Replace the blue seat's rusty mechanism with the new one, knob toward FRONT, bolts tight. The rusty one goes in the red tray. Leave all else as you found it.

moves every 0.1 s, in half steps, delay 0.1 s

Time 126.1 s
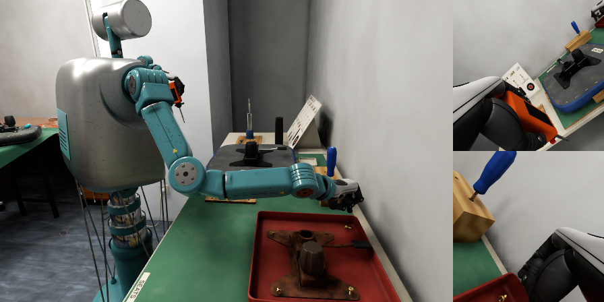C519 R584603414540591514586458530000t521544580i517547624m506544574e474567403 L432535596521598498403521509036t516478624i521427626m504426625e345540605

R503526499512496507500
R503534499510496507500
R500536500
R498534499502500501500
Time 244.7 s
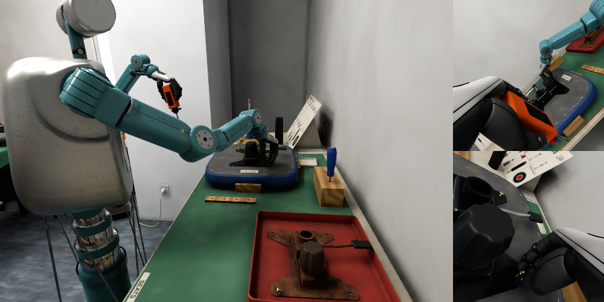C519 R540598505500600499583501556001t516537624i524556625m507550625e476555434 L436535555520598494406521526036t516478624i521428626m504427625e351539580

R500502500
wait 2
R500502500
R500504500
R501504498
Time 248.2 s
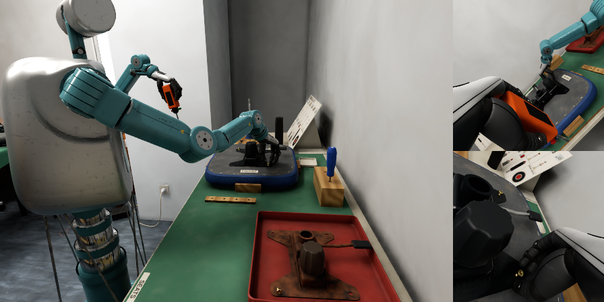C519 R540597505500600500583500556021t515529624i524565625m507565625e476555433 L436535555520598494406521526036t516478624i521428626m504427625e351539580

R497452492503502497500
R495446481504508495500
R496442455505516489500
R494444434506522485500e504526432
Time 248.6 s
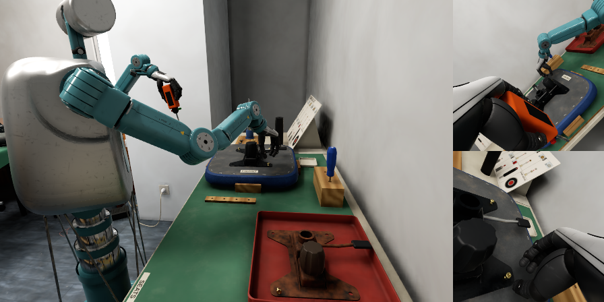C519 R540586500505600503586495551021t515529624i524565625m507565625e477557428 L436535555520598494406521526036t516478624i521428626m504427625e351539580

R499460414507528484500
R503476403505532483500
R508486398505534483500
R508490397505534483500
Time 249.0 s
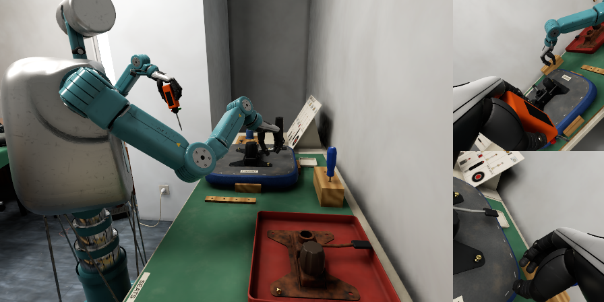C519 R541580481518598506593481531021t515529624i524565625m507565625e475564411 L436535555520598494406521526036t516478624i521428626m504427625e351540580

R505492395505534485500
R501494393504532486500
R493496392501528492500
R485500391501524498500e477508424
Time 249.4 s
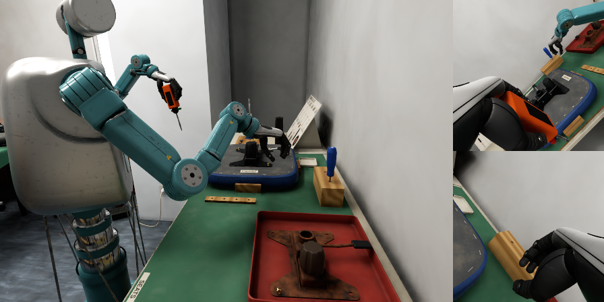C519 R541578459529596504595471508021t515529624i524565625m507565625e470569397 L436535555520598494406521526036t516478624i521428626m504427625e351540580

R477502394500520504500
R472504394499516506500
R470504395499514508500 Lt502470490
R468504394499514508500
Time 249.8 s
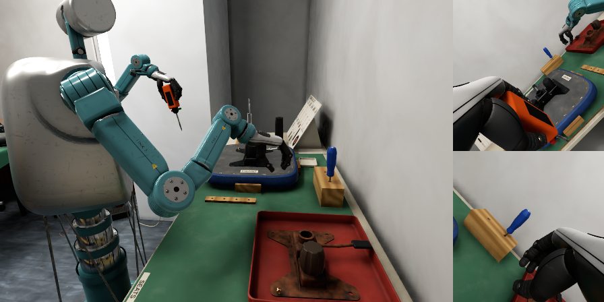C519 R535578434525597500597475495021t515529624i524565625m507565625e464569380 L436535555520598494406521526036t516478624i521428626m504427625e351540580

R470504395500516509500
R471504393500516509500
R471502393501516507500
R470502395499514506500e448476429
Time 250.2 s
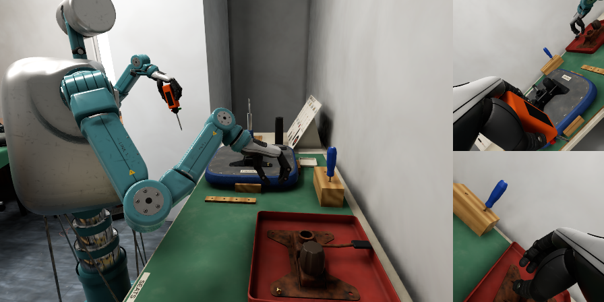C519 R529579414521598499597480485021t515529624i524565625m507565625e454567364 L436535555520598494406521526036t515478624i521428626m504427625e351540580

R470504395499514508500
R470504395500516509500
R470504395501516507500
R470504395499516506500
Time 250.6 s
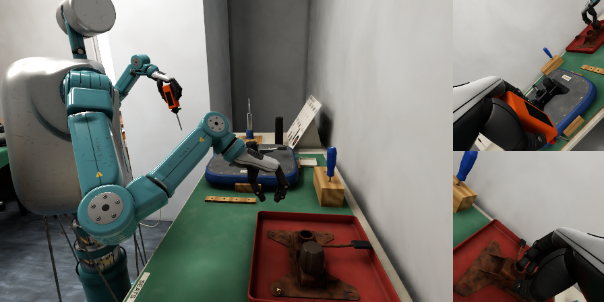C519 R522580389515599498595485474021t515529624i524565625m507565625e441563353 L436535555520598494406521526036t515478624i521428626m504427625e351540580

R472506394499516508500
R478514396500518509500
R496536404503522512500
R514558419504526515500
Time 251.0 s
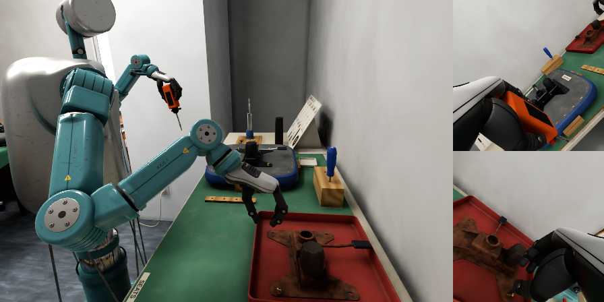C519 R518584370508600498592492462021t515529624i524565625m507565625e430563349 L436535555520598494406521526036t515478624i521428626m504427625e351540580

R525568439503524512500
R527570457504520511500e518504508
R519564478502512505500
R508550491499506502500
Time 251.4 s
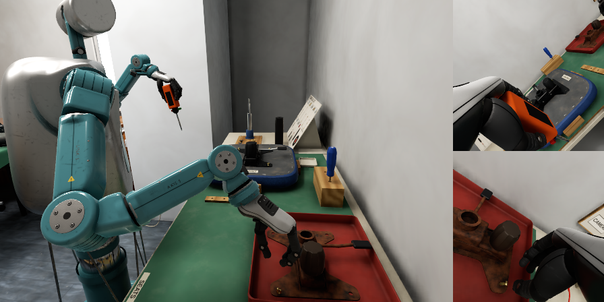C519 R523599360500600501586501449021t515529624i524565625m507565625e433564351 L436535555520598494406521526036t515478624i521428626m504427625e351539580

R501530498
hold
hold
hold
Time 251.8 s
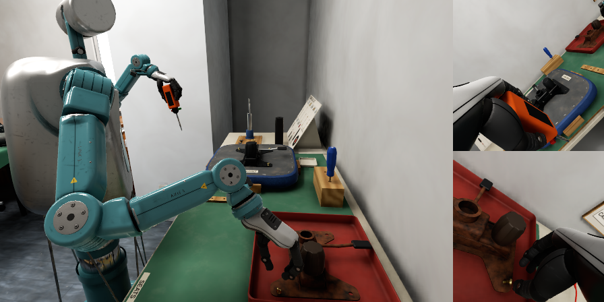C519 R523602360500600500586500449021t515529624i524565625m507565625e432565352 L436535555520598494406521526036t515478624i521428626m504427625e351539580

Rt500499500i500502500m500499500
Rt500491502i499512503m499493496
Rt499476502i496525502m499480476
Rt500469500i496530499m499479459
Rt501469497i494527496m501488462
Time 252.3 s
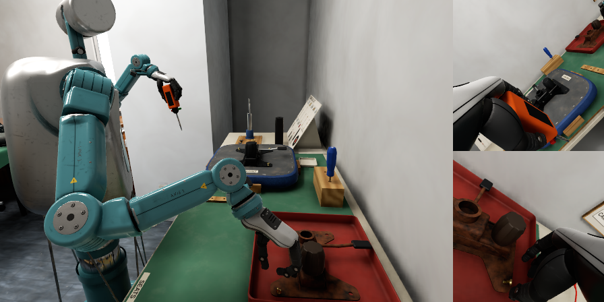C519 R523602360500600500586500449044t515508626i521589628m505545600e432565352 L436535555520598494406521526036t515478624i521428626m504427625e351539580

Rt501480496i495517496m501500477
Rm501501489
hold
Ri499502499
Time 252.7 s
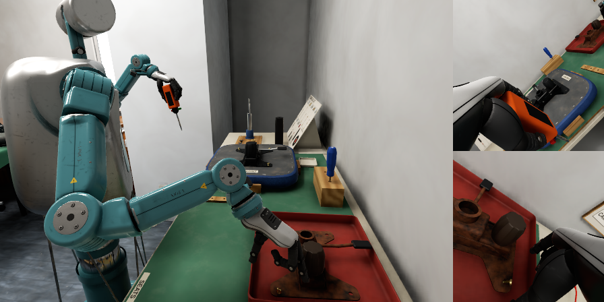C519 R523602360500600500586500449070t516488623i516603625m506544575e432565352 L436535555520598494406521526036t515478624i521428626m504427625e351539580

Rt499502501i499499500
Rt499512502i499493501
Rt500516501i500489500
Rt500514498
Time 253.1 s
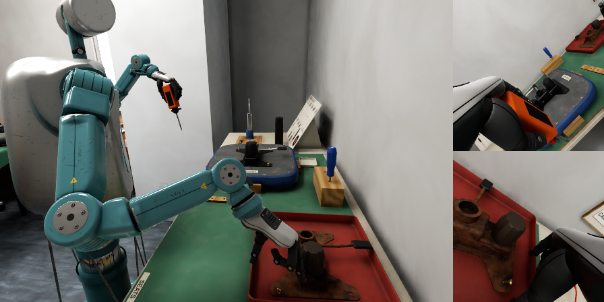C519 R523602360500600500586500449055t515498625i515594627m507543575e432565352 L436535555520598494406521526036t515478624i521428626m504427625e351539580

Rt500510493i500496497
Rt500510486i500494489
Rt501510485i501489482
Rt501510489i501490485
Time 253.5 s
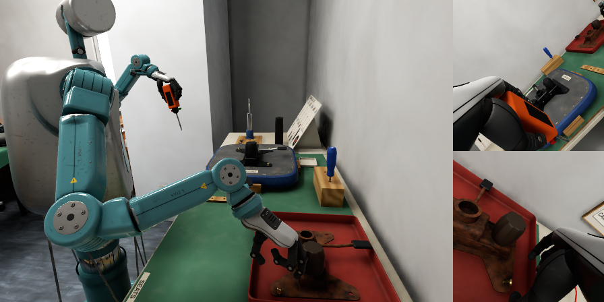C519 R523602360500600500586500449034t516513612i516582615m507543575e432565352 L436535555520598494406521526036t515478624i521428626m504427625e351539580

Rt501512495i501490493
Ri501489498
Rt501511499i501488499
Rt501507500i501495500
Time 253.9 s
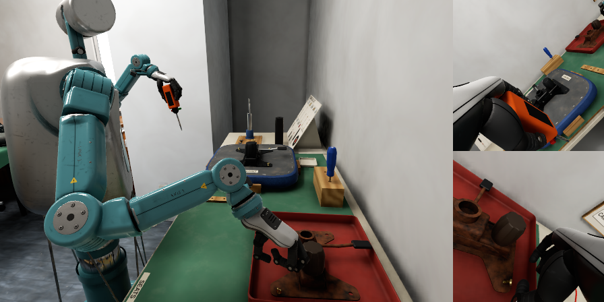C519 R523602360500600500586500449015t517526607i517568608m507543575e432565352 L436535555520598494406521526036t515478624i521428626m504427625e351539580

Ri501495500
Rt500503500i500496500 Lt504470490
Rt499495499i500497499m500500499
Rt500497499i500499500
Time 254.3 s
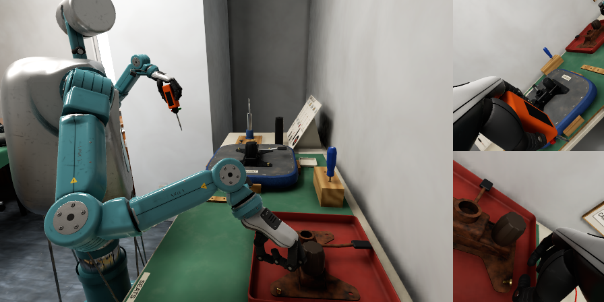C519 R523602360500600500586500449009t517529606i518563607m507543574e432565352 L436535555520598494406521526036t516478624i521428626m504427625e351539580

Rt500499500
Rt500502500i500498500m500500499
Rt500501500i500499500m500500501
Rt500501500
Rt501503499i501497499m500500499
Rt500501500i500499500m499500500
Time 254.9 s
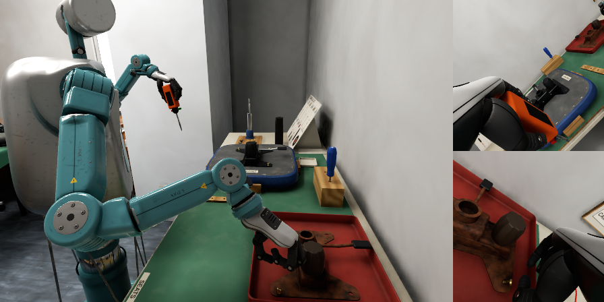C519 R523602360500600500586500449007t517530606i518561607m507543574e432565352 L436535555520598494406521526036t516478624i521428626m504427625e351539580

Rt500501500i499501500
Ri499502501
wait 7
R501504498500496500500
R501510498500490500500
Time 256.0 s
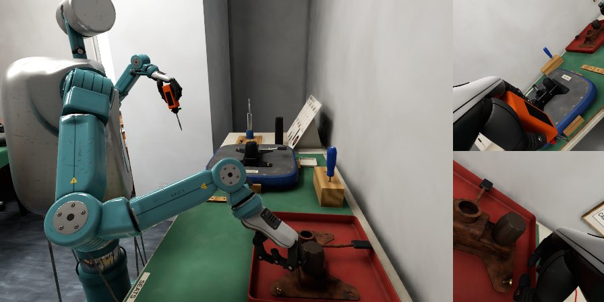C519 R523602360500600500587500451006t517531606i518562608m506543574e432565352 L436535555520598494406521526036t516478624i521428626m504427625e351539580

R500516496500484500500
R501520494502480501500
R501520494502476501500
R501522494500474500500
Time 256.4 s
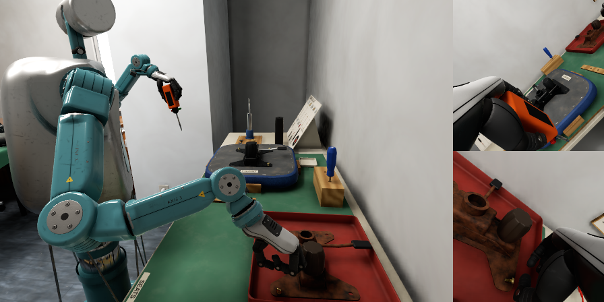C519 R523606359499600501593501463006t517531606i518562608m506543574e430564350 L436535555520598494406521526036t516478624i521428626m504427625e351539580

R500522496501476498500
R500522496501476498500
R500520496500478500500
R500516496500482500500
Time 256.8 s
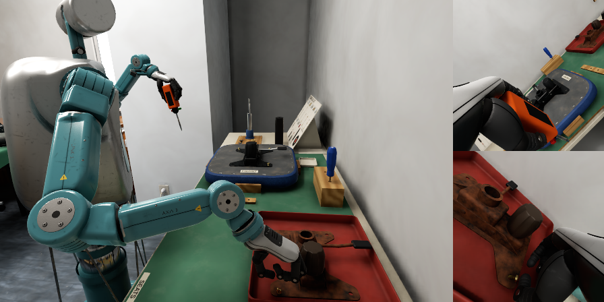C519 R523610358500600500598500479006t517531606i518562608m506543574e428561348 L436535555520598494406521526036t516478624i521428626m504427625e351539580

R502510496500488500500
R501504498
R500502500
hold
